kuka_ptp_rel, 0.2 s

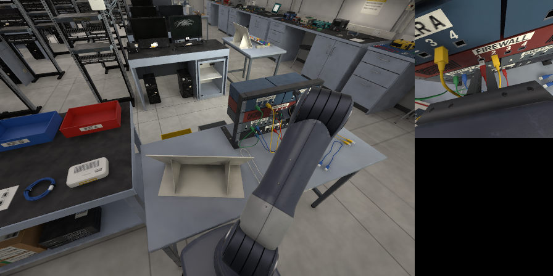R joints 55 49 63 49 50 -82, 537 -458 231, 71 -1 -71, 0 -100 1, 13. Torso joints 525. Base. Head -20 45. Camera 17 124 753, 66 -24 -71, -34 -94 0

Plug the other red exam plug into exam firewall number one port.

PTP_REL {A1 -0.38, A2 0.41, A3 -0.74, A4 -0.26, A5 -0.05, A6 0.62}
GRIP(0.5)
